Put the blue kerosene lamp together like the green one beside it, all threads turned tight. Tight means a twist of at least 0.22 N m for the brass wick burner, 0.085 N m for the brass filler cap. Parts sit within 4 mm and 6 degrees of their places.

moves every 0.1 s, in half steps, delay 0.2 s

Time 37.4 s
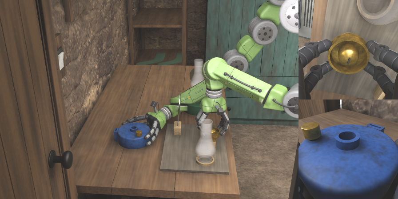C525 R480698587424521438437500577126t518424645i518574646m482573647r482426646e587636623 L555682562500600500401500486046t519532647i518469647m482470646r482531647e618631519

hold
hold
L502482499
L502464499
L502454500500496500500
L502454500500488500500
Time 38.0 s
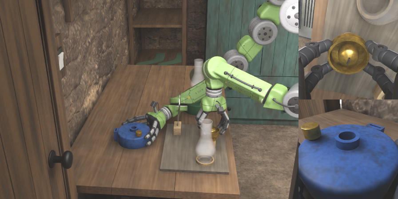C525 R479698587424521438437500577126t518424645i518574646m482573647r482426646e587636623 L555680562500600500401500486044t519530646i518470646m482471646r482530646e618631519

L502452500500458500500
L500452500500426500500
L493454502500402500500e486484509
Re500502500 L487460503500390500500e483472512
L477468503500386500500e478472515
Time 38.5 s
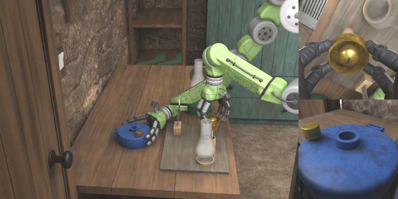C525 R479698587424521438437500577126t518424645i518574646m482573647r482426646e587636623 L554668561500600500413500451044t519530646i518470646m482471646r482530646e617628520

Re500504500 L468476503500386498500e473474518
Rr500546506 L462482505500386500500e468478521
L459488507500386500500e467482519
Re502504500 L457492506500384500500e466490521
L458494504500384500500e465496518
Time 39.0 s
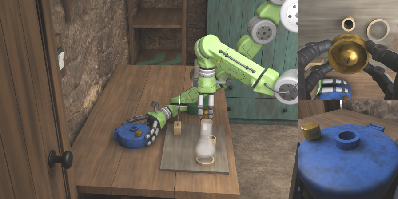C525 R480698587424521438437500577126t518424645i518574646m482573647r482426646e587636623 L547661563500600500495500400044t519530646i518470646m482471646r482530646e611621524

L460494505500384500500e465502518
L457494506500384502500e463500518
L457496508500384502500e463496518
L450494511500390500500e454500522
Re496498501 L424492517500418500500e429500532
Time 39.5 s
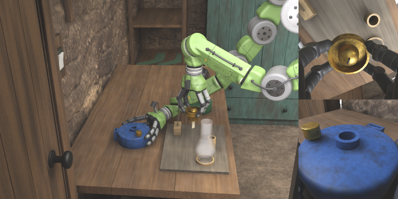C525 R480698587424521438437500577126t518424645i518574646m482573647r482426646e587636623 L535660564500600500583500445044t519530646i518470646m482471646r482530646e601620529

L397492527500452502500e403494543
L378490537501480502500e390480548
Re496496501 L374492544501494502500
L375490548
L378492553
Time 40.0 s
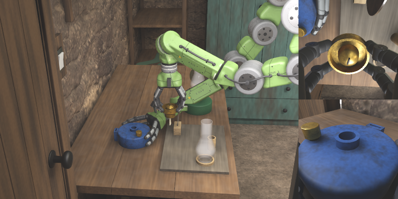C525 R479698587424521438437500577126t518424645i518574646m482573647r482426646e588637623 L511659570501600500600499494044t519530646i518470646m482471646r482530646e581618538

L383502552
L392514548
L424538535
L460562519
L488568505
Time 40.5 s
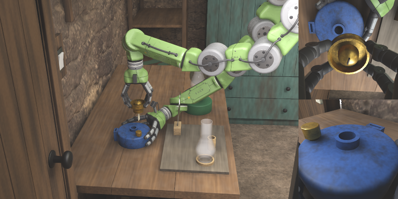C525 R479698587424521438437500577126t518424645i518574646m482573647r482426646e587636623 L481660583502600499600498494044t519530646i518470646m482471646r482530646e552605551

L500556500
L504546499
L504540499
L502526500
L502512500
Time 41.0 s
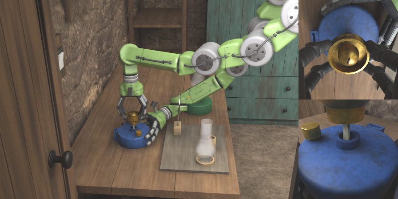C525 R479698587424521438437500577126t518424645i518574646m482573647r482426646e587636623 L478675585500600500600500494044t519530646i518470646m482471646r482530646e548605553

hold
hold
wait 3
L503496497
hold
hold
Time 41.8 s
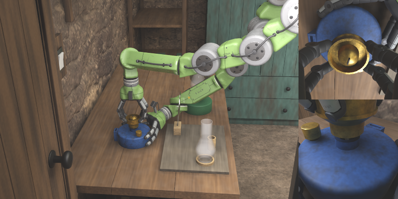C525 R479698587424521438437500577126t518424645i518574646m482573647r482426646e587636623 L477678585500600500600500494044t519530646i518470646m482471646r482530646e548606553

L504498499
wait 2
L502500499
L504504501
L504504501
L502504500
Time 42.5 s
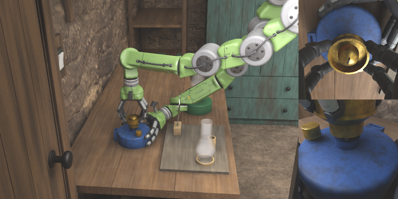C525 R479698587424521438437500577126t518424645i518574646m482573647r482426646e587636623 L478678585500600500600500494044t519530646i518470646m482471646r482530646e548606553

L502506499
Rt500519505m500464506r500547506 L504510499
L504508499
L502504499
hold
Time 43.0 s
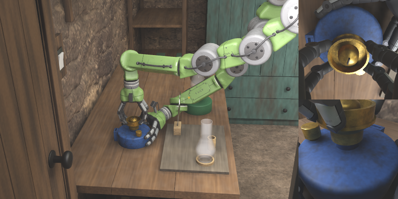C525 R479698587424521438437500577126t519424645i518574646m482573647r482426646e587636623 L478681585500600500600500493044t519530646i518470646m482471646r482530646e548606553

hold
L502500499
L502502499500504500500
L502502499500532500500
L502502499500566500500
L502502499500594500500
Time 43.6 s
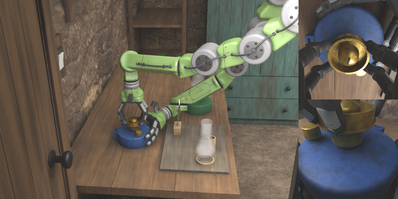C525 R479698587424521438437500577126t519424645i518574646m482573647r482426646e587636623 L478681585500600500600500491044t519530646i518470646m482471646r482530646e547606553

L502502499502610500500
L502502499502618500500
L502502499500620500500
L502502499500622500500
L502502499500622500500
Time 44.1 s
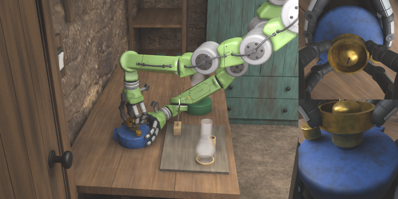C525 R479698587424521438437500577126t519424645i518574646m482573647r482426646e587636623 L477681585500600501556501417044t519530646i518470646m482471646r482530646e547605553

L502502499500620500500
L502502499500620500500
L502502499500620500500e491480502
L502502499500620500500
L502502499500622500500e496496501
